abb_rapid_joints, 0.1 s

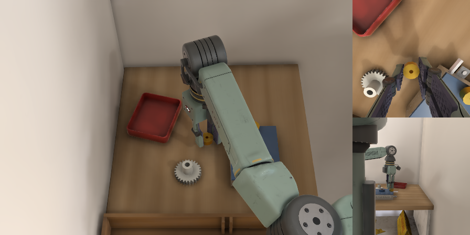R joints -27 105 78 94 74 101 -11, 703 -191 40, 0 0 -100, -86 -51 0, 25. Torso joints 555. Camera 691 514 992, 7 -62 -78, -100 -3 -6
MoveAbsJ [-27.1,104.9,78.3,94.0,74.1,100.6,-10.6], vmax, fine, tool0;
g_MoveTo 25.1;
Set_torso [554.8];

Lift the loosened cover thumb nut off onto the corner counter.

MoveAbsJ [-27.4,103.3,78.7,95.1,75.6,100.0,-3.1], vmax, fine, tool0;
g_MoveTo 0.3;
